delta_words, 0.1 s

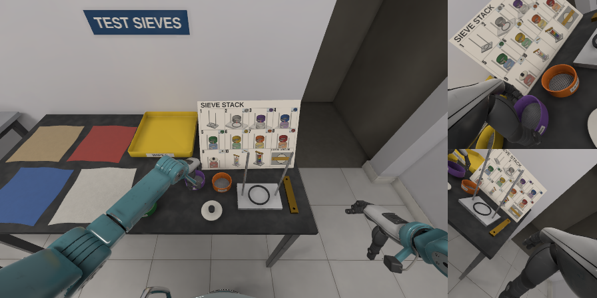R 372 538 180, 0 100 0, 0 0 100, 96, tips 15 -12 123, 21 106 124, 4 106 125. L -118 654 428, 0 100 0, -25 0 -97, 73, tips 15 -4 125, 21 -92 126, 4 -92 125. Base. Head 0 48. Camera 1488, 0 74 67, 100 0 0

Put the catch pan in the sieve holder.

R right 0 L up 22 near 2 tipaway 0 close 15t501480499i500512500m500506500
